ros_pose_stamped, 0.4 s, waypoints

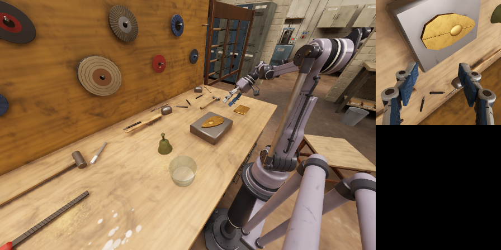R 319 -258 1049, 39 47 -79, 21 79 57, 60. Camera 57 415 1400, 52 -60 -61, -75 -66 0
pose: {position: {x: 0.3187, y: -0.2576, z: 1.0487}, orientation: {x: 0.160, y: 0.934, z: 0.279, w: 0.159}}
gripper: {position: 0.0601}

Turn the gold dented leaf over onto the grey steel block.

finished: true
